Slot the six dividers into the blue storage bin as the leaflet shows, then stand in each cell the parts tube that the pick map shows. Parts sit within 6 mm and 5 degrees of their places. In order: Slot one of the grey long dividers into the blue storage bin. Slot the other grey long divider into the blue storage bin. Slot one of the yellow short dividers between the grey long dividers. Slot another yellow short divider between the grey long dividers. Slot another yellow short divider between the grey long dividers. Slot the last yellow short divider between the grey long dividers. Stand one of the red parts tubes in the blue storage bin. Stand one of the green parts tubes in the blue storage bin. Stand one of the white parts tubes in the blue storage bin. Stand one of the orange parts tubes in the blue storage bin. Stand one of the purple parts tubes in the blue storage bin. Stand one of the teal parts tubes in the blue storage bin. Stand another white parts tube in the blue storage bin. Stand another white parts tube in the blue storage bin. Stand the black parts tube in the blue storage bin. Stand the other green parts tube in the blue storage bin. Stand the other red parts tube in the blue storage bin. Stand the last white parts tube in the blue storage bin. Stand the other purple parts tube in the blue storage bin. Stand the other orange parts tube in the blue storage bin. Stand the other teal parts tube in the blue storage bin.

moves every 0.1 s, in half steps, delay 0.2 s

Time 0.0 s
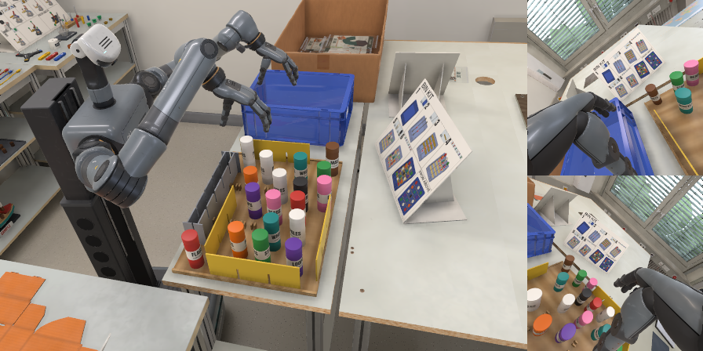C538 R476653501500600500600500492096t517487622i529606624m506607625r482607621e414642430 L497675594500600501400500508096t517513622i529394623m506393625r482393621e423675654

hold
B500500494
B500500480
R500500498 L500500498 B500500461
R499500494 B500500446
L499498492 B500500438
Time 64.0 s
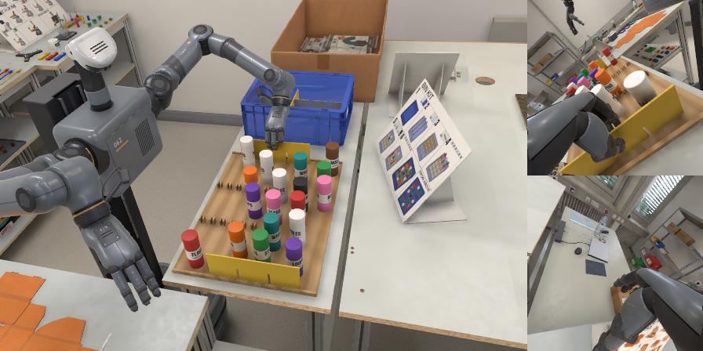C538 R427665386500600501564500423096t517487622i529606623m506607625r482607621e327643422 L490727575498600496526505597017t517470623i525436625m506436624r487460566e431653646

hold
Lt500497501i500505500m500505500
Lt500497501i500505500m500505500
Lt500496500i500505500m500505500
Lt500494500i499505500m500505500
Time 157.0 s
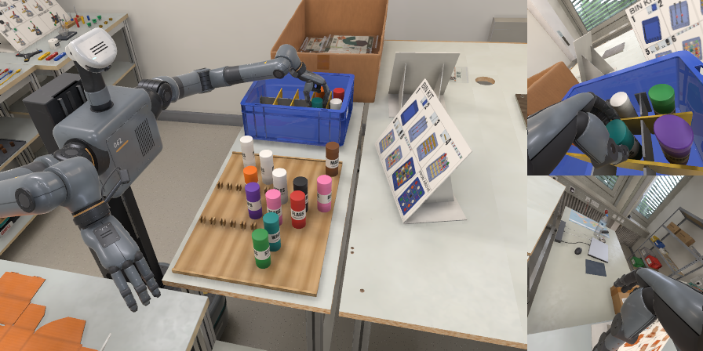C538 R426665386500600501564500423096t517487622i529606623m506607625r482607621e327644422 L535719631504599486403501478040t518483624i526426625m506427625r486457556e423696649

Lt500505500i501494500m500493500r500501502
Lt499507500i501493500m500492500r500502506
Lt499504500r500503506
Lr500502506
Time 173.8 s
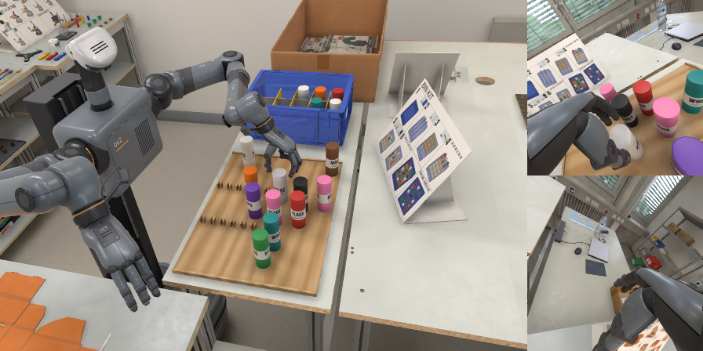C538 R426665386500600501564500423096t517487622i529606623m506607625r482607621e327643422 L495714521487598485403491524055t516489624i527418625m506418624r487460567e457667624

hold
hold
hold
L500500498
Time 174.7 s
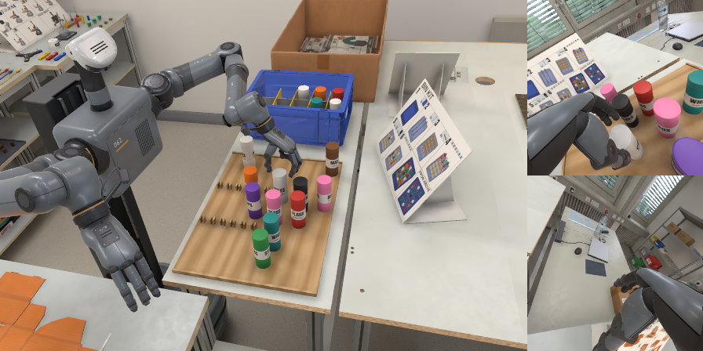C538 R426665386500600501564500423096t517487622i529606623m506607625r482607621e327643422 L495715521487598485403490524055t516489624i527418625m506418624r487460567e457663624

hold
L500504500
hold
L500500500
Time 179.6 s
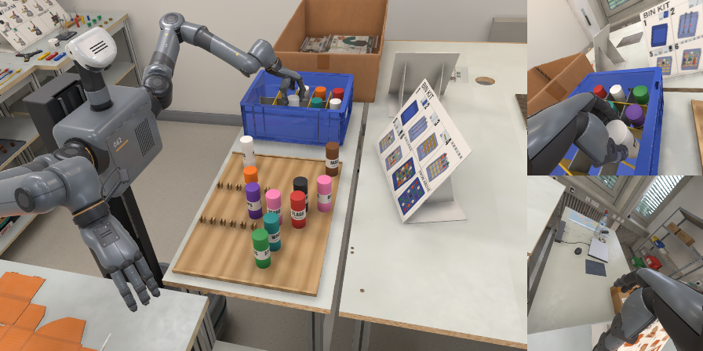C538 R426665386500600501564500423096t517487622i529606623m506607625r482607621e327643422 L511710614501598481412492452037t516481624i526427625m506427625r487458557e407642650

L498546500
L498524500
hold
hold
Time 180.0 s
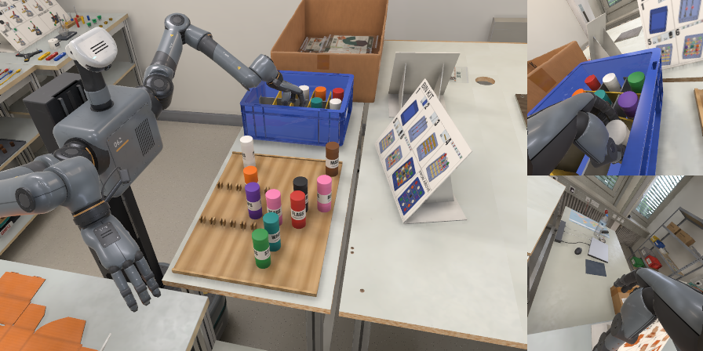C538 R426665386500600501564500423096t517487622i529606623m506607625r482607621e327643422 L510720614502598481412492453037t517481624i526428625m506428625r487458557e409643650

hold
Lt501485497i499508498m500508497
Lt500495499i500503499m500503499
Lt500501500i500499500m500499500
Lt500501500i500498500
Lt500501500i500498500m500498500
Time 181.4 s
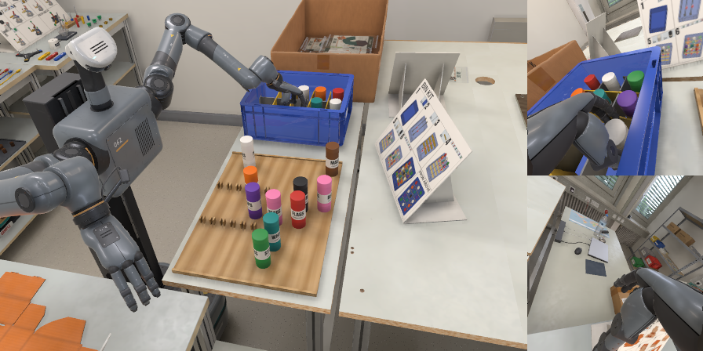C538 R426665386500600501564500423096t517487622i529606623m506607625r482607621e327643422 L510721614501598481412492453055t516489623i527418625m506418625r487459563e409643650

L499418494500502500500
L497398479500508500500e483502503
L500404441502520500500
L502430403506532501500
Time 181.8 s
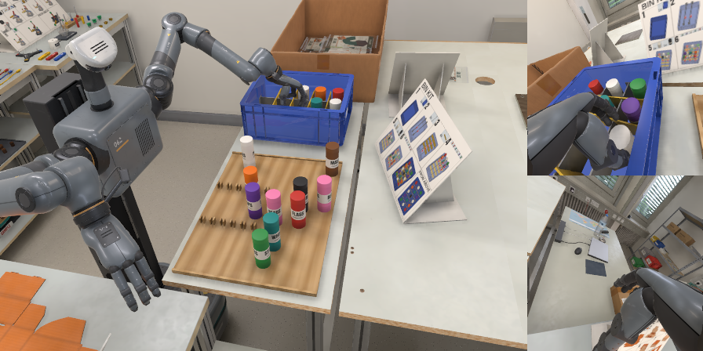C538 R426665386500600501564500423096t517487622i529606623m506607625r482607621e327643422 L510708613501598481412492453055t516489623i527418624m506418625r487460566e406642650

L505468379508542501500
L504496369508548499500
L503512365506552499500
L503518367507552497500
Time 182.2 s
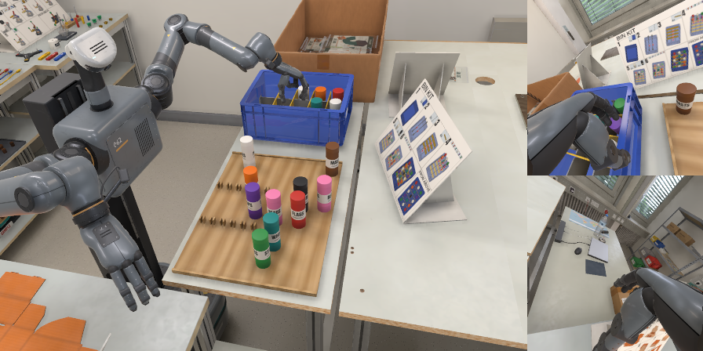C538 R426665386500600501564500423096t517487622i529606623m506607625r482607621e327643422 L510696596498599485404494473055t516489623i527418624m506418625r487460566e412644650

L502522368507550497500
L502524368505550495500
L503524367505550495500e585528454
L502522368505550495500e582528445
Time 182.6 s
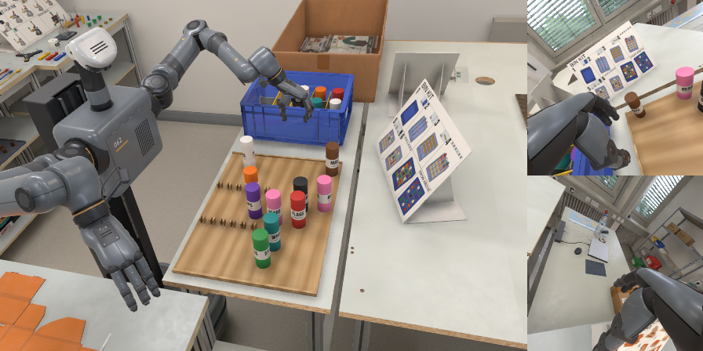C538 R426665386500600501564500423096t517487622i529606623m506607625r482607621e327643422 L510700563494600493401495515055t516489623i527418624m506418625r487460566e435651643

L502522368503550492500e578526436
L500524370503548492500e573528429
L499522374503544494500
L502520383501538494500
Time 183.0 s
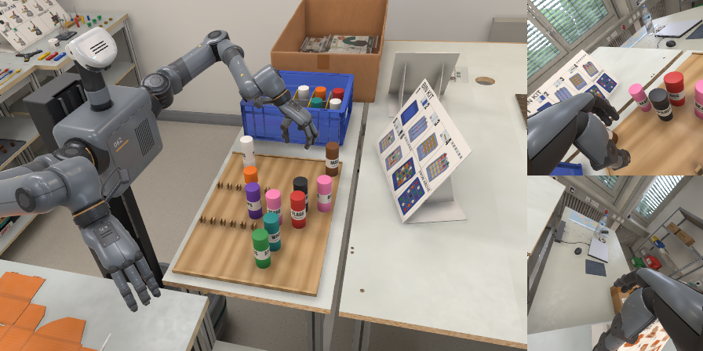C538 R426665386500600501564500423096t517487622i529606623m506607625r482607621e327643422 L510705535497600498414498551055t516489623i527418624m506418625r487460566e453657629

L502516407501526496500
L501512435501516496500
L500506465
L500502486498502498500
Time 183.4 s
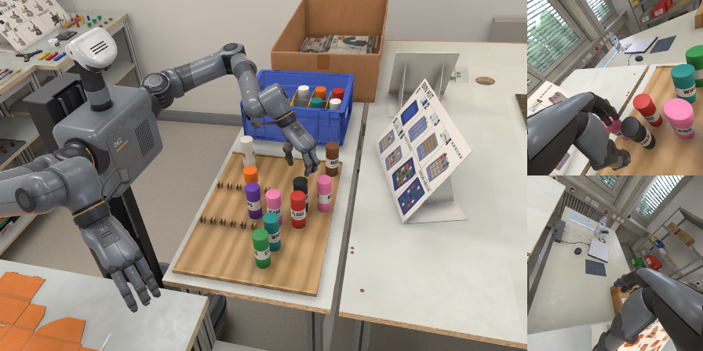C538 R427665386500600501564500423096t517487622i529606623m506607625r482607621e327643422 L510709512499600501429499571055t516489623i527418624m506418625r487460566e462662614

hold
hold
L500500500
hold
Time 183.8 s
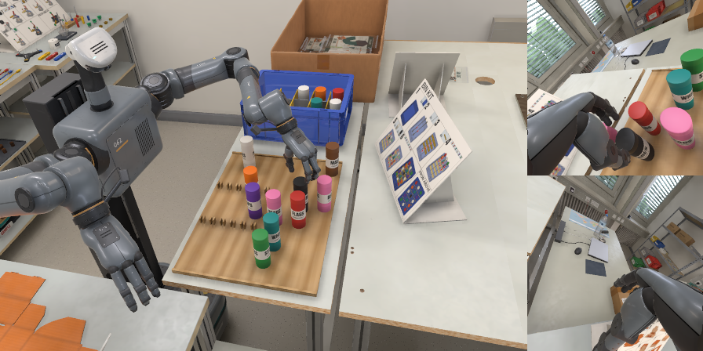C538 R426665386500600501564500423096t517487622i529606623m506607625r482607621e327643422 L510709509501600500431500572055t516489623i527418624m506418625r487460566e463663612

hold
hold
L500520500500500502500
L500540502
L500548502
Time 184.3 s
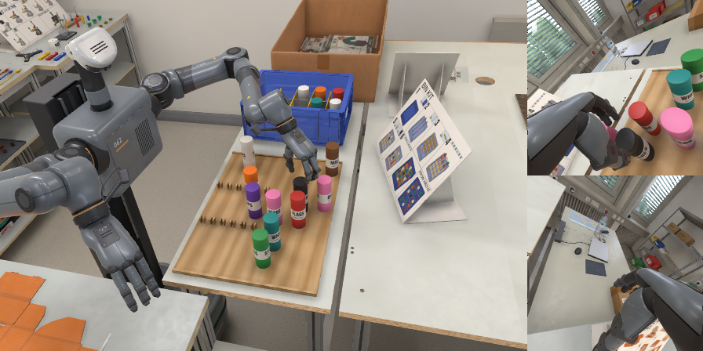C538 R426665386500600501564500423096t517487622i529606623m506607625r482607621e327643422 L510709509501600500431500572055t516489623i527418624m506418625r487460566e463663612

L500542500
L500526500
hold
hold
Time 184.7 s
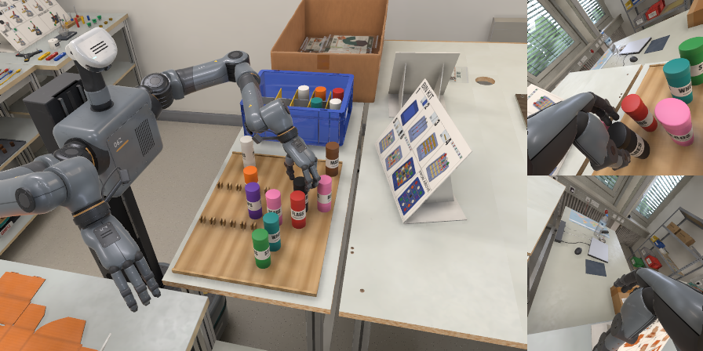C538 R427665386500600501564500423096t517487622i529606623m506607625r482607621e327643422 L510718509500600500431500572055t516489623i527418624m506418625r487460566e463667613

hold
Lt501495500i500505500m500505500
hold
Lt500495500i500505500m500505500
Lt500496500i500505500m500505500
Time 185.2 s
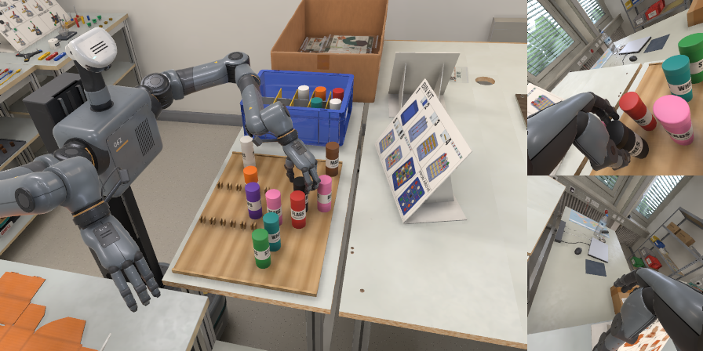C538 R426665386500600501564500423096t517487622i529606623m506607625r482607621e327643422 L510719509500600500431500572050t517487624i527420625m506420625r487460566e464667613

Lt500496500i500505500m500505500
Lt500496500i500505500m500505500
Lt500501500i500499500m500505500
Lt500496500i500501500m500502500
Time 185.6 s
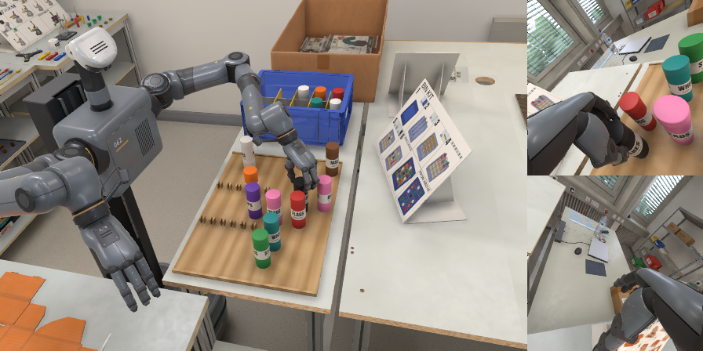C538 R426665386500600501564500423096t517487622i529606623m506607625r482607621e327643422 L510719509500600500431500572040t517483624i526426625m506426625r487460566e464667613

Lt501488498i500505499m500504498r500500498
Lt501481496i499508498m500506497r500500497
L500486500t501486498i500506499m500506498r500500497
L498464500t501486498i499508499m500508498r500500497e498476502
L499434508r500500497
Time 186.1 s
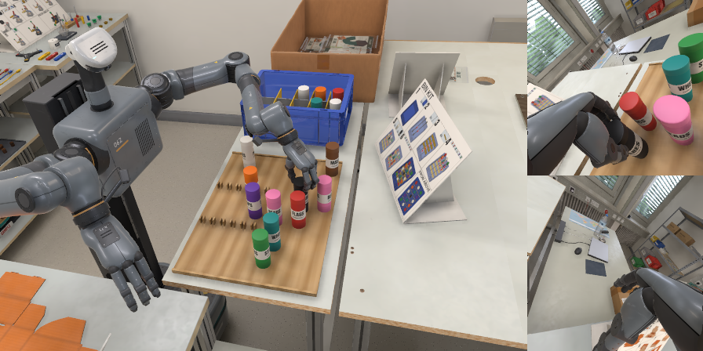C538 R426665386500600501564500423096t517487622i529606623m506607625r482607621e327643422 L510719509500600500431500572037t517481623i526427624m506427624r487460564e463667613

L498410522500502500500t502485497r500500497
L499400542500504502500t502483497m500508498r500500497
L502406571500506502500t502482496i499509498
L502420592500508500500t502480496i499510498m500509497r500499497
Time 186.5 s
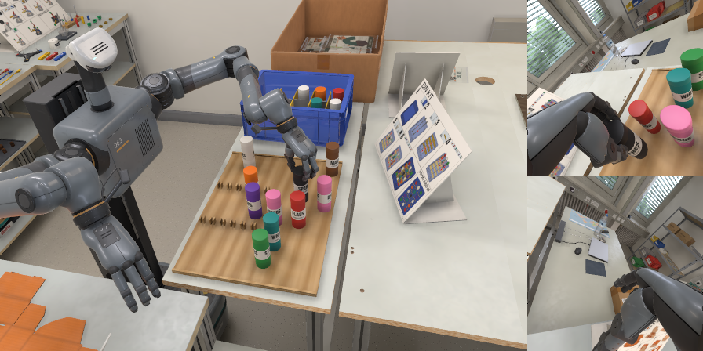C538 R426665386500600501564501423096t517487622i529606623m506607625r482607621e327644422 L510704512500600500431500573037t517481624i526428625m506428624r487460560e461659616

L504434608500508500500m500510497
L505446614500510502500e442470563
L506454617500512502500r500499499
L506460617500512500500
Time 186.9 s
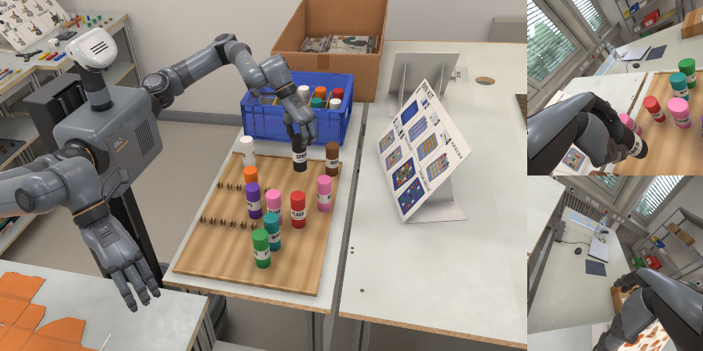C538 R426665386500600501564501423096t517487622i529606623m506607625r482607621e327644422 L511689529500600500435500576036t517481623i526428625m506428624r487459557e453654627

L504470620502510500500
L505474623502510502500
L507476625502510502500
L507480625500510500500
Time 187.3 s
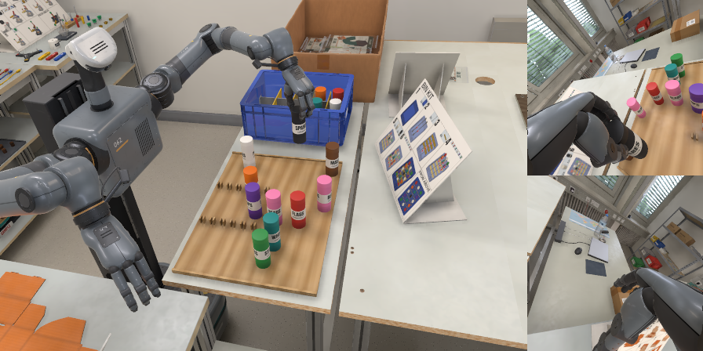C538 R426665386500600501564501423096t517487622i529606623m506607625r482607621e327643422 L513680558500600500442499581036t517481623i526428625m506428624r487458557e436649641

L507482625500512500500
L505486625502512500500
L505488625502510500500
L507494625502510502500
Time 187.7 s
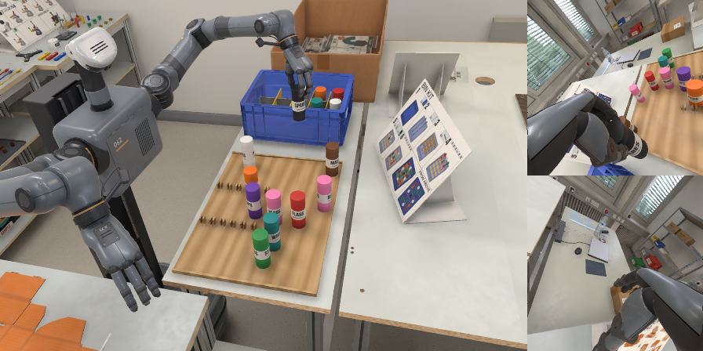C538 R426665386500600501564500423096t517487622i529606623m506607625r482607621e327643422 L515675584500600500449499586036t517481623i526428625m506428624r487458557e427646646

L507500623502510502500
L507510623502510500500
L506520621502510500500
L505538611502508500500
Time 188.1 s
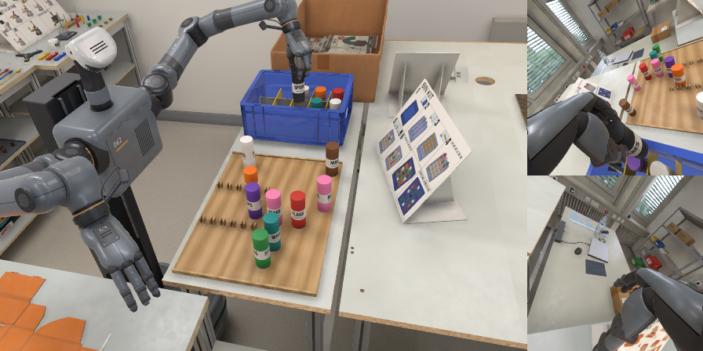C538 R426665386500600501564500423096t517487622i529606623m506607625r482607621e327643422 L516674608499600501455499589036t517481623i526428625m506428624r487458557e424646647

L504562592502506500500
L504572562
L503564529
L503544509
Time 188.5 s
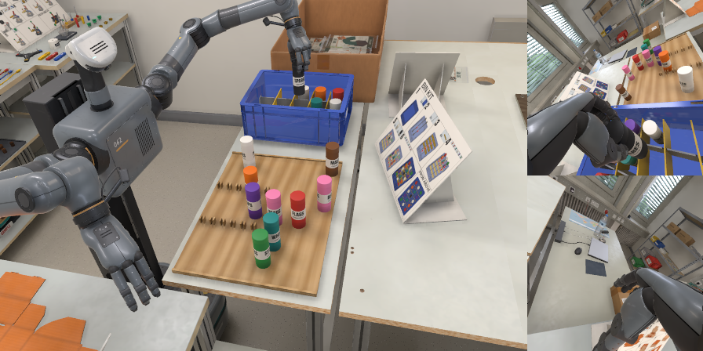C538 R426665386500600501564500423096t517487622i529606623m506607625r482607621e327643422 L517685633498600501461498592036t517481623i526428625m506428624r487458557e425648647

L500522500
L498508498
hold
hold
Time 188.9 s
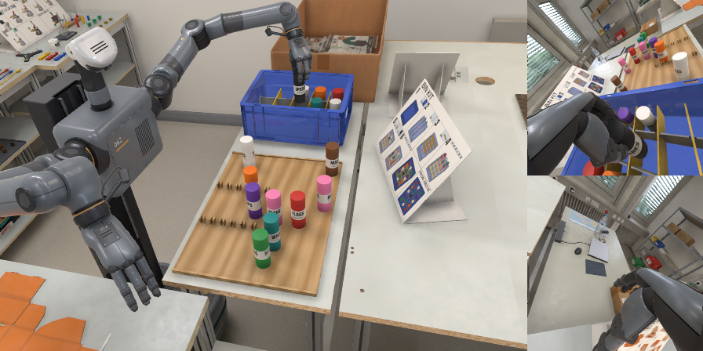C538 R426665386500600501564500423096t517487622i529606623m506607625r482607621e327643422 L518693636498600501461498592036t517481623i526428625m506428624r487458557e425648647

hold
hold
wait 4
L498520502498500502500
L495544503
